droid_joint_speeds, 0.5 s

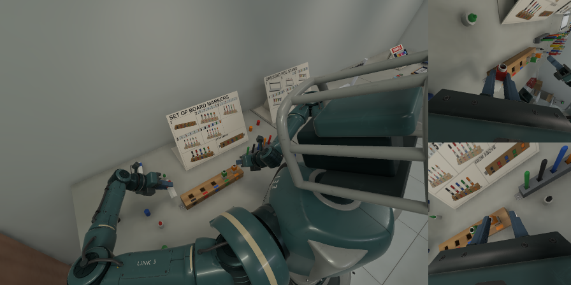R joints 92 30 -113 137 -143 89 -47, 387 -89 117, 64 1 -77, -24 -95 -21, 42. L joints 71 63 -84 85 129 -69 -14, 466 254 101, -6 -71 -70, -36 -64 68, 18. Torso joints 387. Base. Camera -17 331 811, 59 -38 -71, -54 -84 0

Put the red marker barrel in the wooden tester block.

[0.05, 0.45, 0.48, -0.71, 1.50, -0.15, -0.04, 0.61, -0.54, 0.08, 0.34, 0.55, 0.37, 0.58, -1.98, 0.89, -0.002, 0.000, 0.000, 0.000]
